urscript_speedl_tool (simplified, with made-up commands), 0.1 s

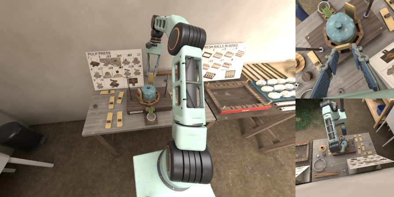R 26 454 592, -11 92 -38, -96 0 27, 35. Base. Camera 669, 0 78 63, 100 0 0

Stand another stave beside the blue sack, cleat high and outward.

speedl(in_tool([-0.007, 0.000, 0.073, 0.00, 0.00, 0.00]), a=5)
rq_move(209)
set_base([0.000, 0.000, 0.00])
